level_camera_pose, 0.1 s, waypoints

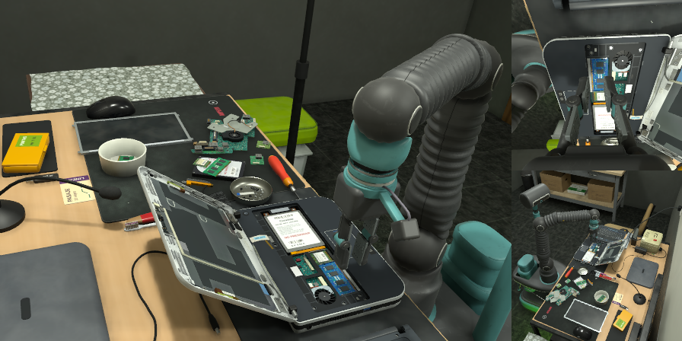R 179 494 579, 0 100 2, -93 0 -37, 20. Camera 575, 4 53 85, 100 -8 0
R545624395500600502407500463020

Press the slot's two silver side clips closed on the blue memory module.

R543632394499600502407500463002
